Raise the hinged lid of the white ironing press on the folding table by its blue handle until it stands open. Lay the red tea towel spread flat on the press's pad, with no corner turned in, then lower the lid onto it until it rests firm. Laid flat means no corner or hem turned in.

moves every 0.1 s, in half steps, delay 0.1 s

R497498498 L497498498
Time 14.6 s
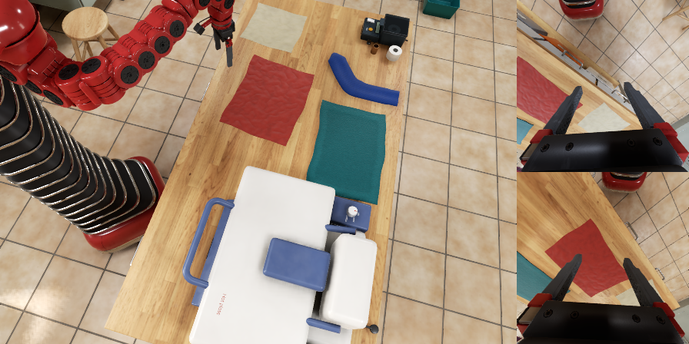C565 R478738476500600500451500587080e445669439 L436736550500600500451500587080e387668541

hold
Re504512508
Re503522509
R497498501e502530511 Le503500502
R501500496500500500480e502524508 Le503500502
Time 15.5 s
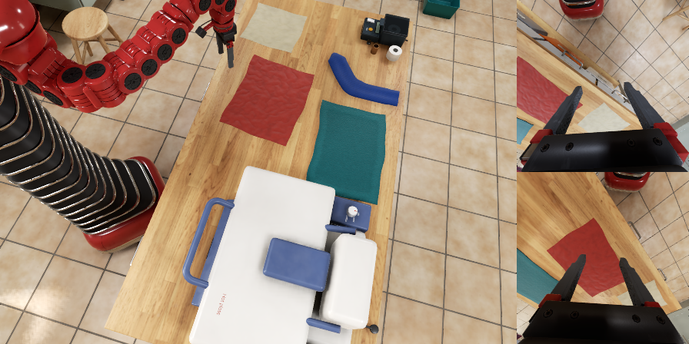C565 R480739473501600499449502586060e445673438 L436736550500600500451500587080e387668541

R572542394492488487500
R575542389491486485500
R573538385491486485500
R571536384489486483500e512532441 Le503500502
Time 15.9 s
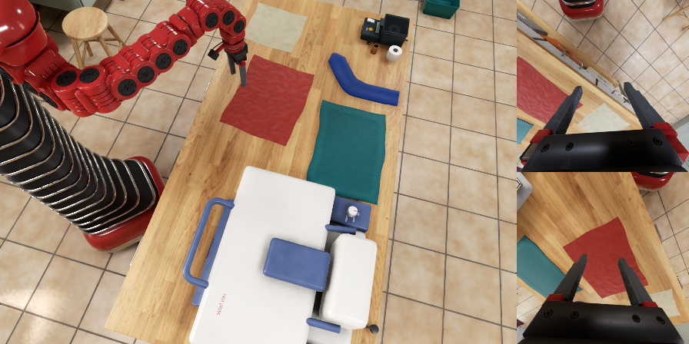C565 R493747456509599494443509582060e448675430 L436736550500600500451500587080e387668541

R566532381489486483500e509544439 Le503500502
R558528385491486485500e505542441 Le503500502
R543520406492490487500e503530452 Le503500502
R527508437494492491500e499532473 Le503500502
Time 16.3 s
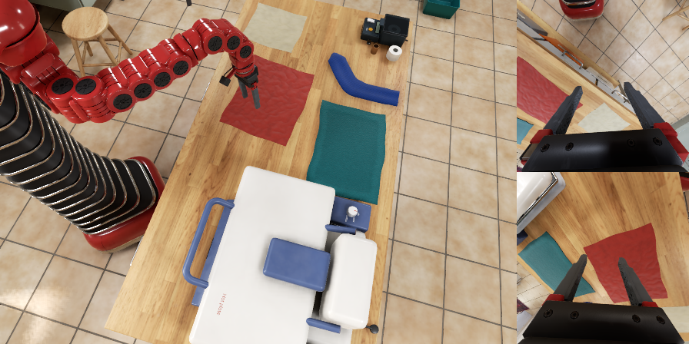C565 R504753436517598490438519576060e449680419 L436736550500600500451500587080e387668541

R516502460496492492500e493556496
R509502465496496495500e485568509
R505506460496498495500e486564510
R506508458495498497500e490546508 L497498501
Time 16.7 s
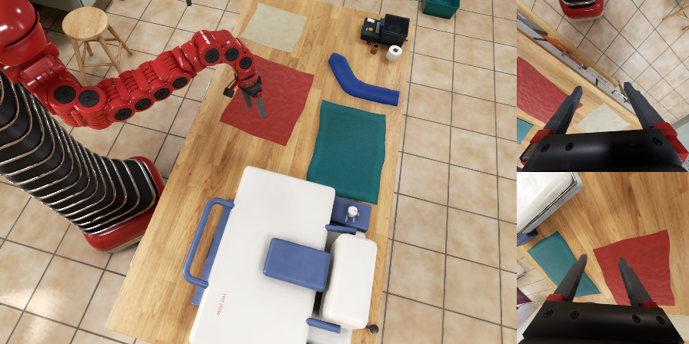C565 R508754428522597488436523573060e447688415 L436736550500600500451500587080e387668541

R509504458494496494500e494536506
R508504443493494493500e487546513
R509500424490492489500e477556521
R500504405489490491500e472560520
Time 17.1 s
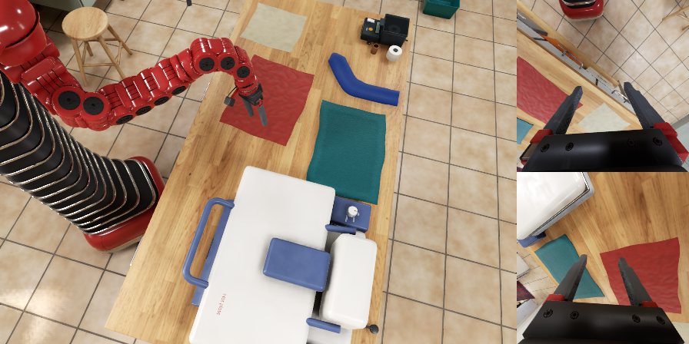C565 R509755420525596486434528570060e445696416 L437736549500600500451500587080e388668541

R490502388486488488500e468560527
R476498376484486487500e466558533
R459496373485488486500e464554534
R447492377485490486500
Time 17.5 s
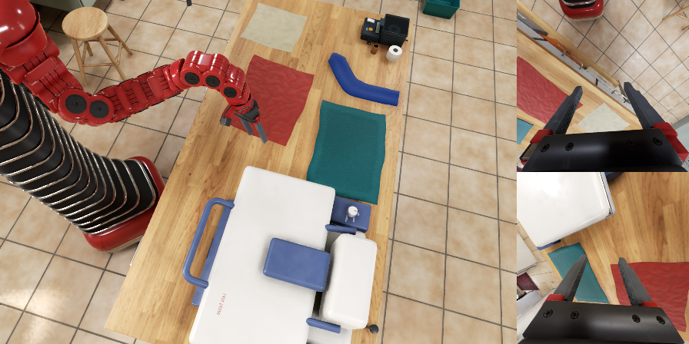C565 R508755401533593482432537563060e439706420 L436736550500600500451500587080e388668541

R439488378485490486500
R435482383485490483500
R432476381484490480500
R432474381483490479500
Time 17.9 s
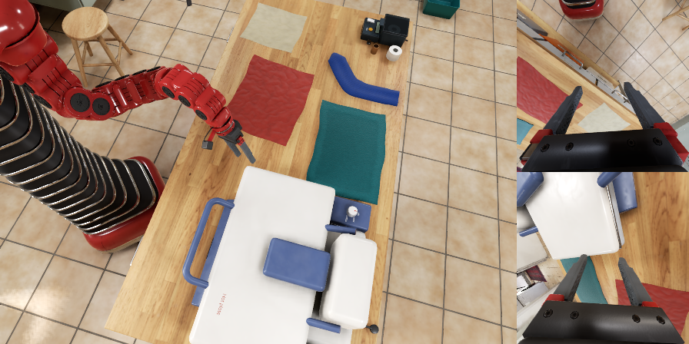C565 R498754380543588478432547556060e432711423 L436736550500600500451500587080e388668541

R437466377479490477500e475542465 Le504502501
R440464377476490475500e479548452
R446458374470488476500e478542445
R448460375468488479500
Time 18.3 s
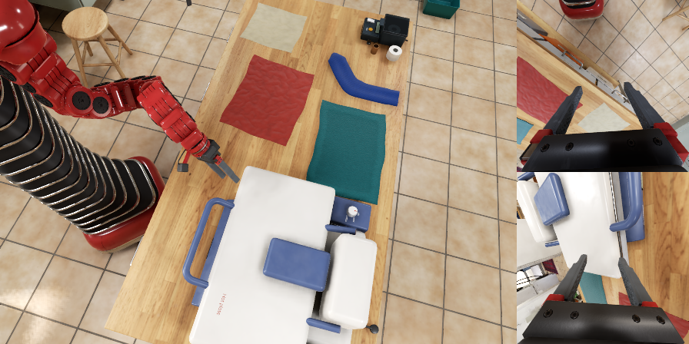C565 R486750360556578472436562546060e427716419 L436736550500600500451500587080e388668541

R444472375468486484500
R437492380471486490500
R429516389474486495500
R425538403482484502500e462540427
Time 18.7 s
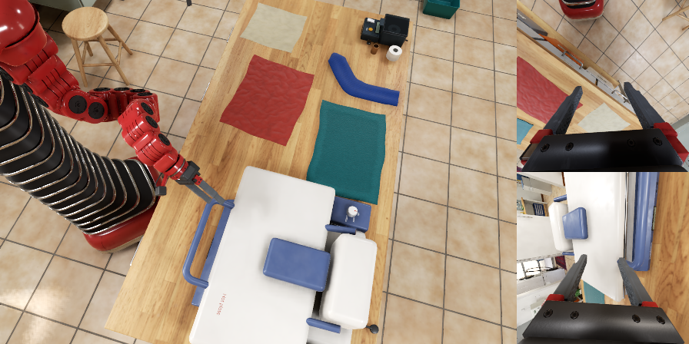C565 R476746339565568464439574528060e422722407 L436736550500600500451500587080e388669541

R419564423491486506500e459540435
R415576440499488509500e460536440
R426572459504492508500e464532453
R441556473506494506500e473524465
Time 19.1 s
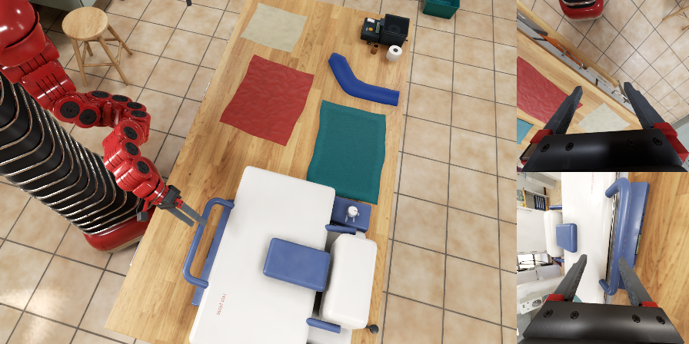C565 R463757326565568466434573519060e415728395 L436736550500600500451500587080e388669541

R467530485504496505500
R483512493
hold
hold
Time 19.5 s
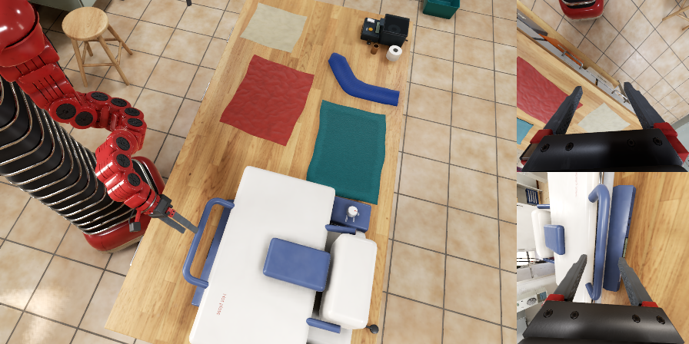C565 R457763324564570469432571519060e412732390 L436736550500600500451500587080e388669541

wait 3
R496498499
R496496499
hold
R497496498
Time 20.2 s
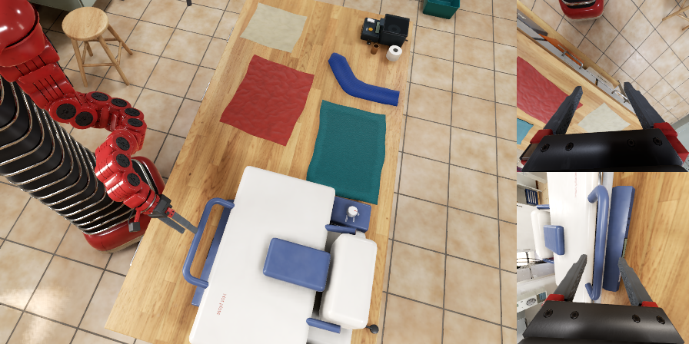C565 R457763323564570469432571519060e411732390 L436736550500600500451500587080e388669541

hold
hold
hold
R504502498
R510508495
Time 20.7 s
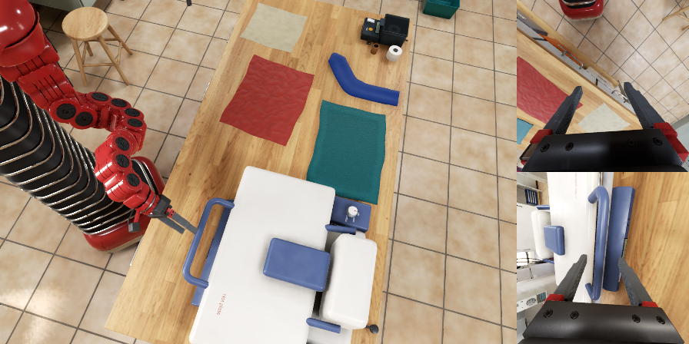C565 R457763323564570469432571519060e411732390 L436736550500600500451500587080e388669541

R524520489
R534528481
R542534480e500528481
R544536481501498498494e500528478
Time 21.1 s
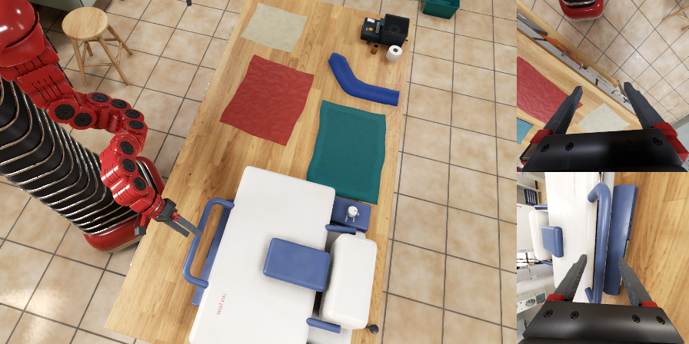C565 R462768321564571469432570519060e412733388 L436736550500600500451500587080e388669541

R534530484e499522483 Le503492499
R524520489
R512508493498500499494
R504502498498500499494
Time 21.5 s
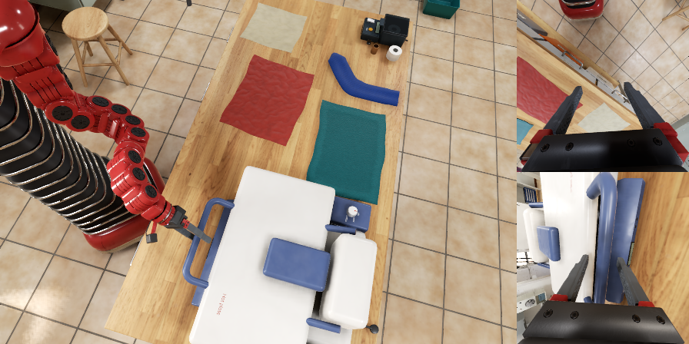C565 R467772318564571470432570519052e412736385 L436736549500600500451500587080e388668541

R500498500498500499494
R497498501500500500494
R497498501500500500494
R497498501500500500494
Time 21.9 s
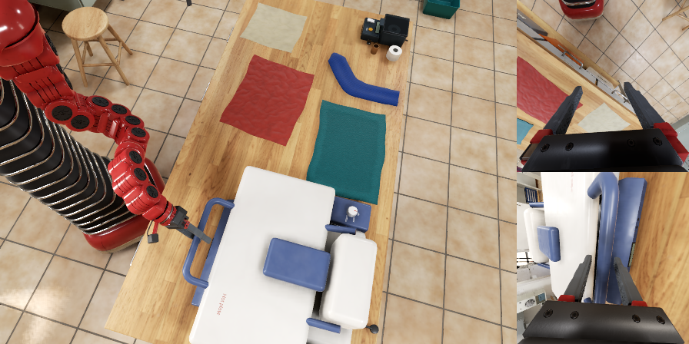C565 R468772318564570469432571519040e412737385 L436736550500600500451500587080e388668541

R497498501500500500494
R497496501500500500494
R497498501500500500494
R498498499500500500494
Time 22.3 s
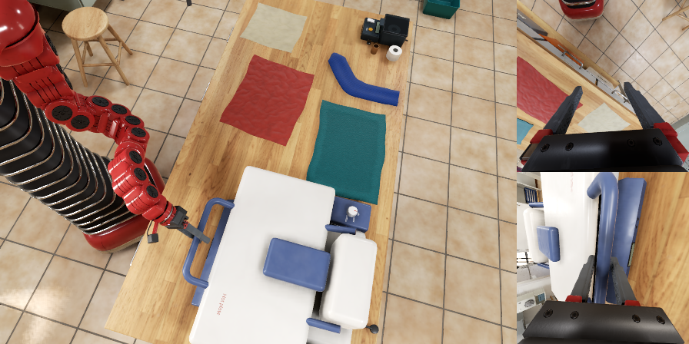C565 R468772318564570469432571519028e412737385 L436736550500600500451500587080e388668541

R498498499500500500494
R498496499501500498494
hold
R498494499
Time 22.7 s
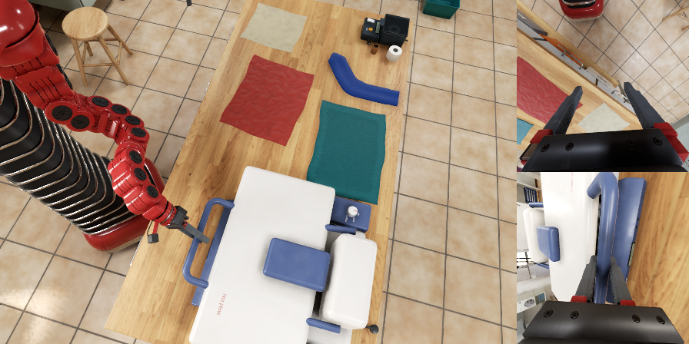C565 R468772318564570470432571519022e412737385 L436736550500600500451500587080e388668541

R498476499500500500494
R498450499
R501412498499500497500e520458492
R507382497497500493500e528442487
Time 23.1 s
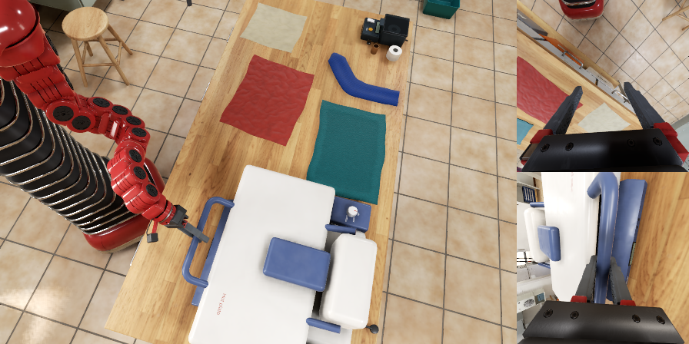C565 R468768318564571470431570519022e413735385 L437736549500600500451500587080e388668541

R513366494497500491500e533432483
R520360492497500491500
R528360490498500489500
R534362489498500489500e538410482
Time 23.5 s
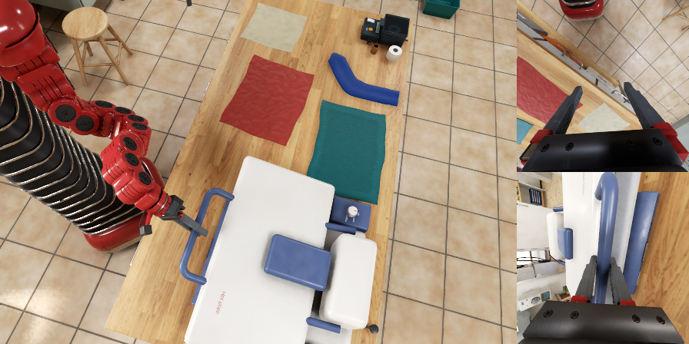C565 R470747318565569470433572519022e418725381 L437736549500600500451500587080e388668541

R543362485496500488500e538406482
R549364484496500488500e535406483 Le504500501
R557368482496500488500
R563370481496500488500
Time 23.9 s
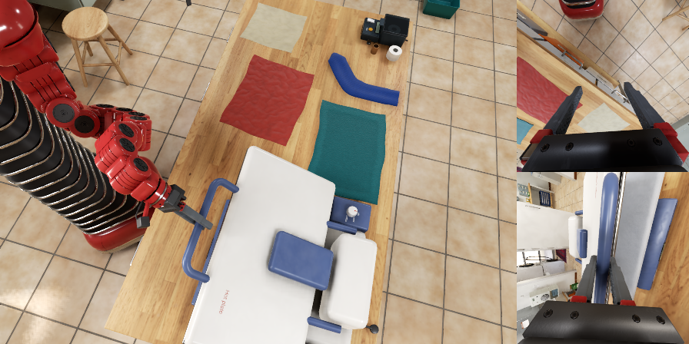C565 R476724316569566469436575518022e424709377 L436736550500600500451500587080e388668541

R571372479494500487500
R575376477494500487500e511444447
R580380476495500485500e506450432
R585386477495498485500
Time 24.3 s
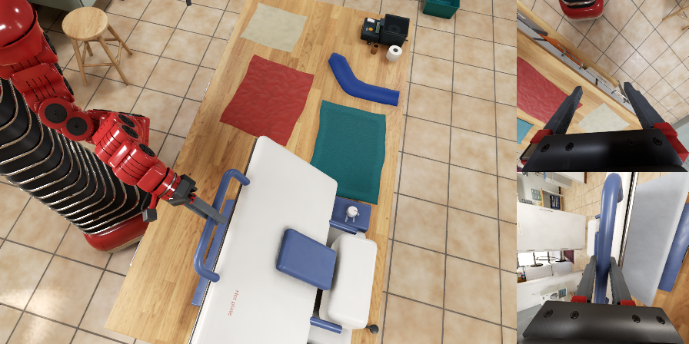C565 R487703313572561467441579517022e427697370 L436736550500600500451500587080e388668541

R587392476497498483500
R593394475495498482500
R596400474495498482500
R597404475495498482500
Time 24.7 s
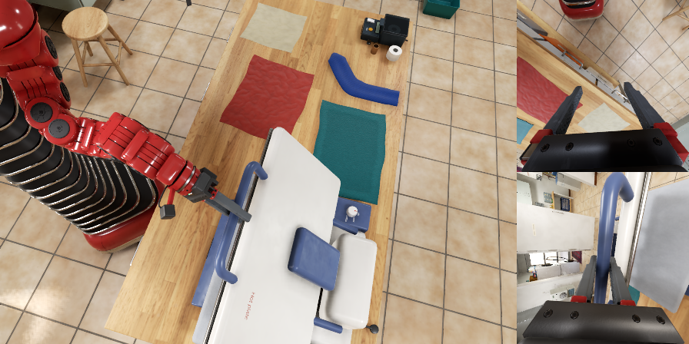C565 R502685308576555466446583515022e426686356 L436736550500600500451500587080e388668541

R602408476495496482500
R602414476495498482500
R585430479495498482500
R563448484495498485500
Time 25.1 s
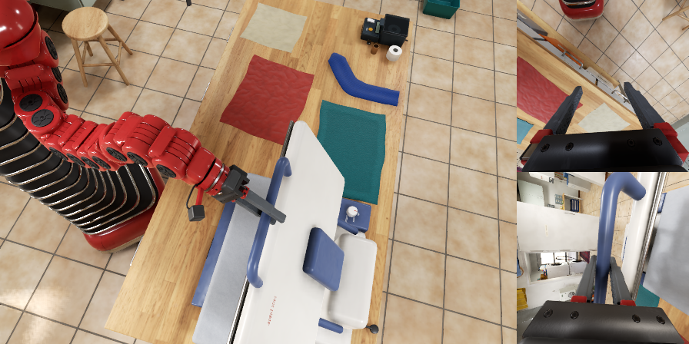C565 R520671303580549465453587514022e428669344 L436736549500600500451500587080e388668541

R539464492e523480501
R522476495497500493500
R511482498
R503488499498500496500
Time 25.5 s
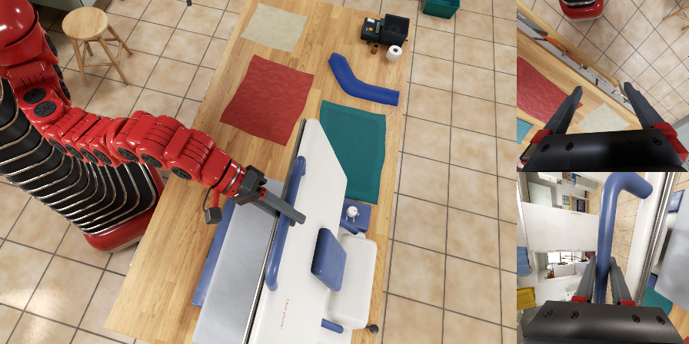C565 R527666301582545465457589513022e431661342 L437736549500600500451500587080e388668541

hold
L497498501
hold
R499492502499500497534 L497498501
hold
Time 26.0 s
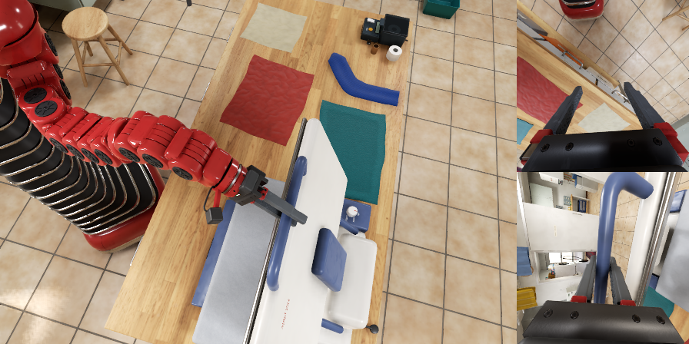C565 R527666301582544465457590512022e432661343 L437736549500600500451500587080e388668541

hold
R496496502
R494496501
hold
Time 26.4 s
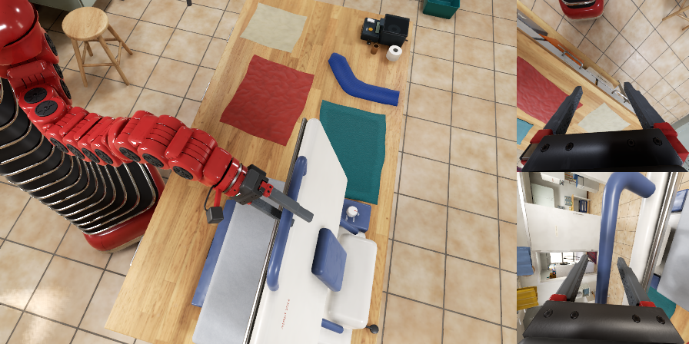C565 R528665302583543464458590512056e432661343 L437736550500600500451500587080e388668541

R493494500
R483490508
R469482515
R447474530
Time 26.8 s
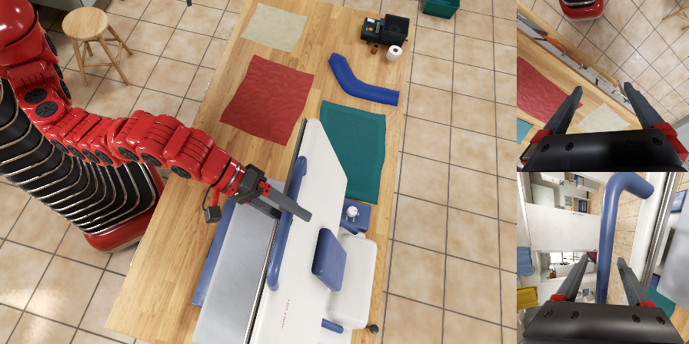C565 R526664302583543464458590512056e431663343 L437736549500600500451500587080e388668541

R434476545504500501514
R437486567511502498500
R453508586517504497500
R475534608525506495500
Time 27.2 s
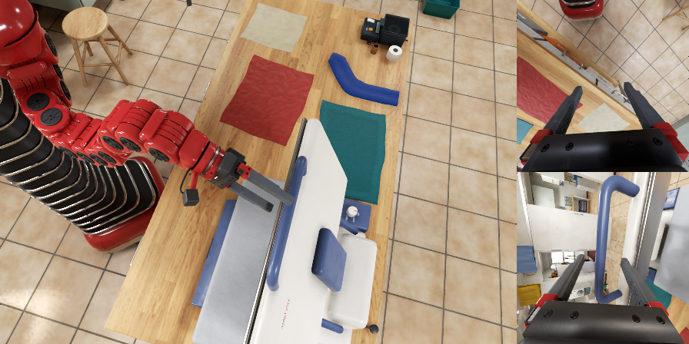C565 R517661310583543465459590515070e430667346 L436736549500600500451500587080e388668541

R488554617530508494500
R495562624535510494500
R496562627535510494500
R493564627537512495500e527540652
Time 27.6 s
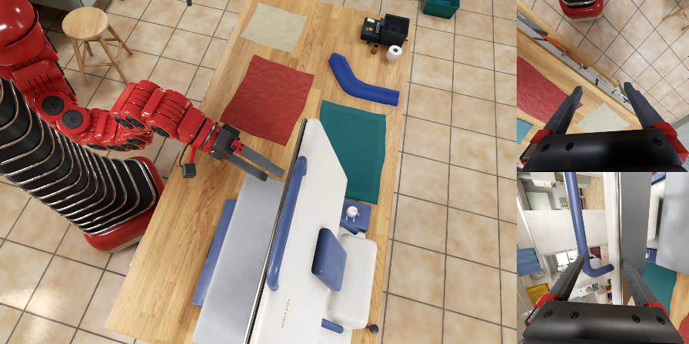C565 R515670329584545469465588532070e435678365 L437736549500600500451500587080e388668541

R495564628538512496500e518534651
R496566627537512498500e514530643
R497568625539512499500
R502570625538512501500
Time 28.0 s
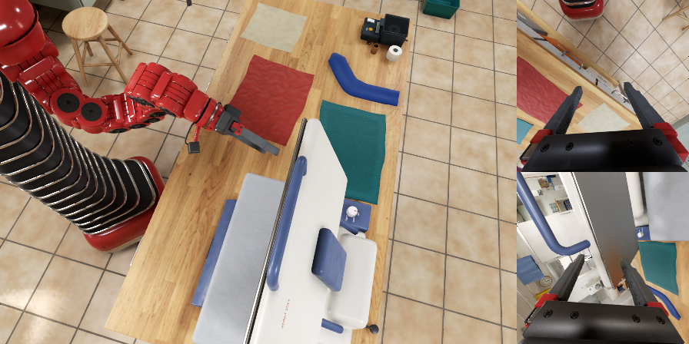C565 R515681351583548474470580552070e439685390 L436736550500600500451500587080e388668541

R504572625539512502500
R508578623539512502500
R511580618539510502500
R515582612537510502500
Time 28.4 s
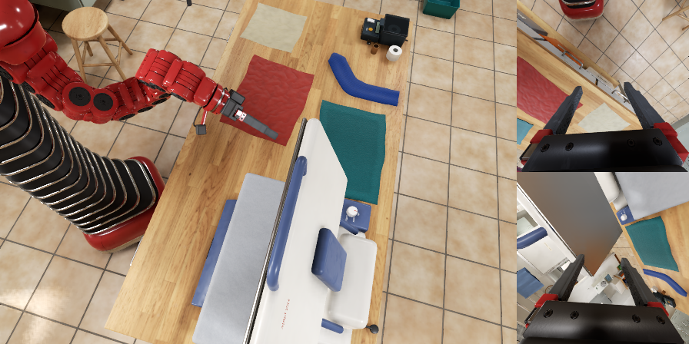C565 R516694372582554480475565571070e439691410 L437736550500600500451500587080e388668541

R520584609536510504500e489548564
R522588605534510506500
R526588603534510506500e495556540 Le503500502
R527594597534510506500
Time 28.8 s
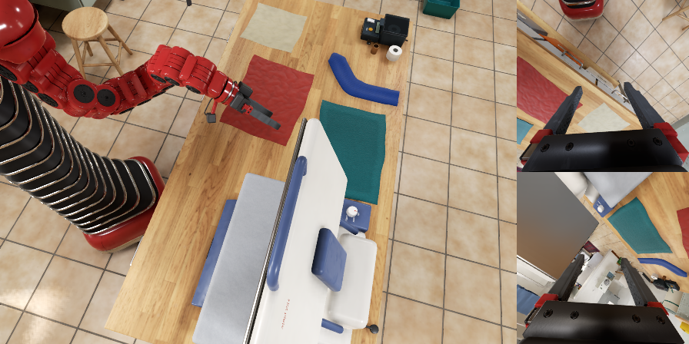C565 R520709390580559487478548585070e437699422 L436736550500600500451500587080e388668541

R528594595532510506500
R529596591530508505500
R530596594529506507500
R528600588527506506500
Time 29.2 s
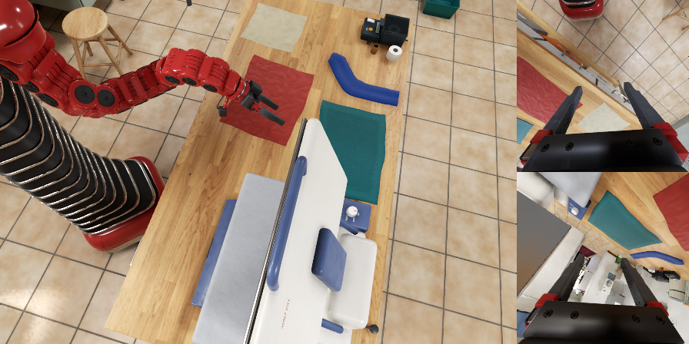C565 R526725406577564494482531593070e435708427 L437736550500600500451500587080e388668541

R527602587526508508500
R527602582524508506500
R526604581524506506500
R527604580524506506500
